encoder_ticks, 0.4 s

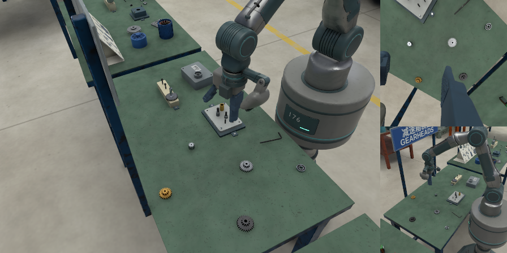R joints 7 19 106 0 55 -7, 526 -61 1110, 0 0 -100, 0 100 0, 90. Torso joints 242. Base. Camera 1029 326 1717, -46 -53 -72, -71 70 -6
2128,2259,3256,2048,2676,1968,90,242,0,0,2048

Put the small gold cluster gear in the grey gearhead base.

2128,2260,3259,2048,2672,1967,90,199,0,0,2048
